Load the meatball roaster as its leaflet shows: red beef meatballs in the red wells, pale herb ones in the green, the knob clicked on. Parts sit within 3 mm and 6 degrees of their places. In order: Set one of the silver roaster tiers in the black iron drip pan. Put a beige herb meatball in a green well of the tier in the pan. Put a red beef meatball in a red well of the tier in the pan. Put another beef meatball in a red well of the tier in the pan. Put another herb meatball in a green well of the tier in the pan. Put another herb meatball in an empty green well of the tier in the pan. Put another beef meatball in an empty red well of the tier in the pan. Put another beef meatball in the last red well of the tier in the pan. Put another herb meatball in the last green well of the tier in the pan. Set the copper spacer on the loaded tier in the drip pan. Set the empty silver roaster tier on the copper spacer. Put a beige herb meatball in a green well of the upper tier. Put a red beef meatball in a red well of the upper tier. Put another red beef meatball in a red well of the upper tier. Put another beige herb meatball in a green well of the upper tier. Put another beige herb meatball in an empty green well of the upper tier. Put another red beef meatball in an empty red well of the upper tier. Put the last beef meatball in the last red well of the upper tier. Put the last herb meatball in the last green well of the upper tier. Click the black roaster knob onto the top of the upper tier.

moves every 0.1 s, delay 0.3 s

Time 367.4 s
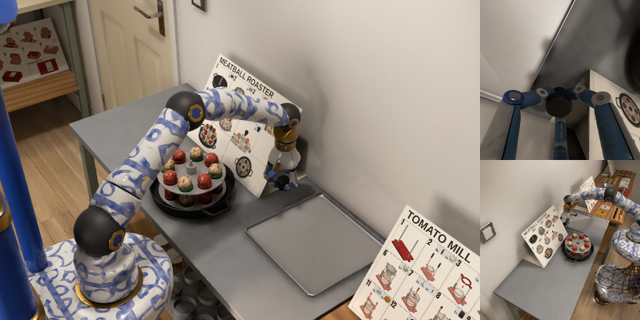C537 R531796604501600507442495581016t500482643i513508643m487508643e467702558

R450477497497503501500
R450477506497503501500
R451478514497503501500
R452478519497504501500i476483481m525483481
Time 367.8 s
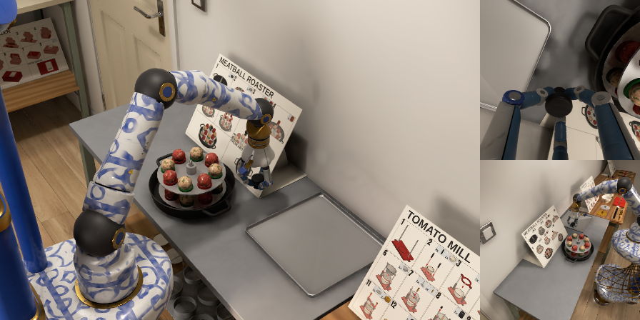C537 R510785595501600506446495584016t500482643i513508643m487508643e453683552

R453478524497504501500
R456479525498504501500
R460482524498504501500e478499503
R463485522498504501500e480501504
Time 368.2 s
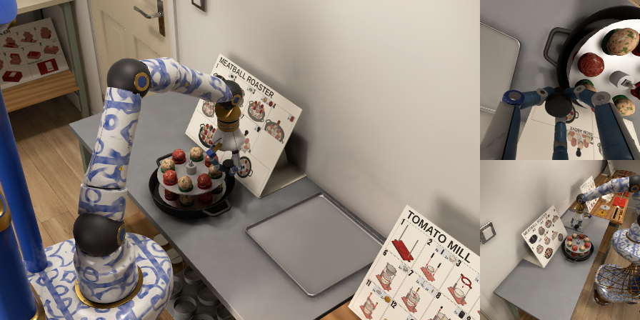C537 R492777599501600503450497587016t500482643i513508643m487508643e438675549

R468489519e485501503
R475493515
R483498510
R488502507
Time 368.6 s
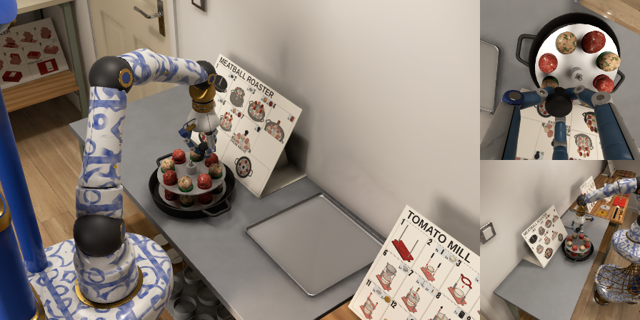C537 R472769610500600501456499590016t500482643i513508643m487508643e429674549

R494504503
R498504501
R500503500
R500502500
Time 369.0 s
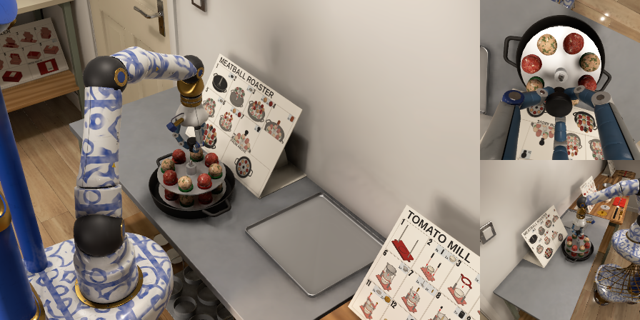C537 R465768614500600500456499590016t500482643i513508643m487508643e425675550

hold
hold
R501500500
hold
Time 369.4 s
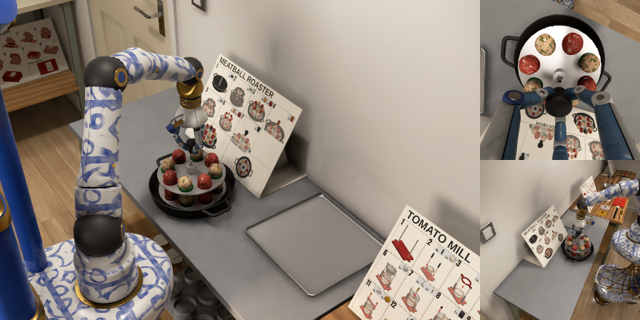C537 R465769615499600500456499590016t500482643i513508643m487508643e425675551

R500500500t500522487i477483481m524482480
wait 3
R497505497502500498500
R494510494503500497500
R494512494503500497500
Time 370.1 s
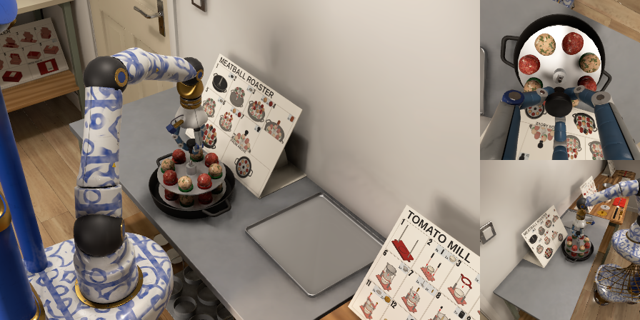C537 R465770615499600501456499590016t500482643i513508643m487508643e426675551

R496512497502500498500
R498510498
R499507499
R500506500i477482482
